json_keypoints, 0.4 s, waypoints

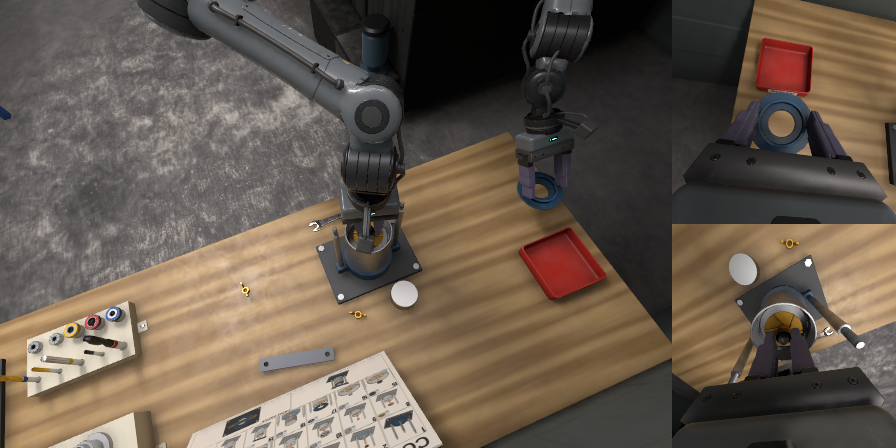R 621 -63 187, 0 0 -100, -29 -96 0, 22. L 658 329 128, 64 -3 -77, -5 -100 0, 67. Base. Camera 881 -185 821, -41 10 -90, 37 93 -7
{"right": {"points": [621.0, -63.4, 307.5, 626.8, -43.3, 187.5, 614.6, -83.4, 187.5]}, "left": {"points": [580.8, 332.6, 220.3, 655.9, 285.6, 128.5, 659.9, 372.6, 128.5]}, "base": [0.0, 0.0, 0.000]}

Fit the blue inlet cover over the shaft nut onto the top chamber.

{"right": {"points": [621.3, -62.5, 307.4, 608.5, -45.9, 187.4, 633.6, -79.5, 187.4]}, "left": {"points": [580.8, 332.6, 220.7, 656.2, 290.4, 128.9, 659.8, 367.8, 128.9]}, "base": [0.1, 0.0, 0.000]}
